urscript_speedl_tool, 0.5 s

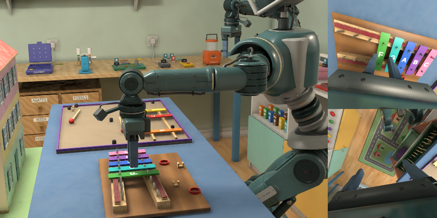R 297 277 1951, 0 100 0, -55 0 -84, 110. L -88 427 1061, -2 100 -1, -19 1 98, 31. Base. Camera 505, 0 26 96, 100 2 0

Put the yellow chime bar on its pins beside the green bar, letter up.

speedl(in_tool([0.000, 0.000, 0.000, 0.00, 0.00, 0.00]), a=5) # right
rq_move(0) # right
speedl(in_tool([-0.053, 0.244, -0.060, -0.02, 0.00, 0.00]), a=5) # left
rq_move(183) # left
set_base([0.000, 0.000, 0.000])
